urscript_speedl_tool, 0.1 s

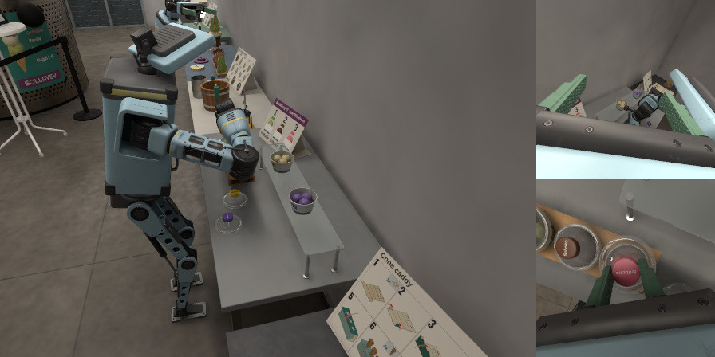R -129 752 1319, 21 95 23, 75 -1 -66, 37. L -285 263 1648, 75 8 -65, -65 -10 -76, 110. Base. Camera 915, 0 58 82, 100 0 0

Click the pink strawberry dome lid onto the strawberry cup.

speedl(in_tool([-0.002, 0.003, 0.004, 0.00, 0.00, 0.00]), a=5) # right
rq_move(182) # right
speedl(in_tool([0.000, 0.000, 0.000, 0.00, 0.00, 0.00]), a=5) # left
rq_move(0) # left
set_base([0.000, 0.000, 0.00])
